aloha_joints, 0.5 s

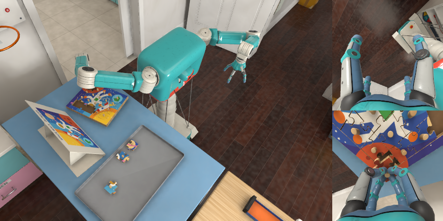R joints 83 138 112 100 -108 -66 -52, -359 -394 77, -1 1 -100, -94 -33 1, 7, tips 0 -10 123, 9 0 123, 0 10 123, -11 0 123. L joints 81 59 -43 122 -75 110 -7, 368 205 211, 0 0 -100, 0 -100 0, 126, tips 0 73 123, 73 0 123, 0 -73 123, -73 0 123. Torso joints 327. Base. Camera 677 -901 1277, -35 46 -82, 76 65 5
[1.413, 1.025, -0.749, 2.127, -1.305, 1.928, -0.123, 1.00, 0.000, 0.073, 0.123, 0.073, 0.000, 0.123, 0.000, -0.073, 0.123, -0.073, 0.000, 0.123, 1.455, 2.406, 1.962, 1.742, -1.890, -1.147, -0.908, 0.06, 0.000, -0.010, 0.123, 0.009, 0.000, 0.123, 0.000, 0.010, 0.123, -0.011, 0.000, 0.123, 0.327, 0.000, 0.000, 0.000]

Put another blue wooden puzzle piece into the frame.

[1.413, 1.025, -0.749, 2.127, -1.305, 1.928, -0.123, 1.00, 0.000, 0.073, 0.123, 0.073, 0.000, 0.123, 0.000, -0.073, 0.123, -0.073, 0.000, 0.123, 1.469, 2.411, 1.966, 1.743, -1.880, -1.129, -0.911, 0.00, 0.000, -0.003, 0.119, -0.001, -0.001, 0.118, -0.002, -0.002, 0.117, 0.003, -0.001, 0.115, 0.327, 0.000, 0.000, 0.000]
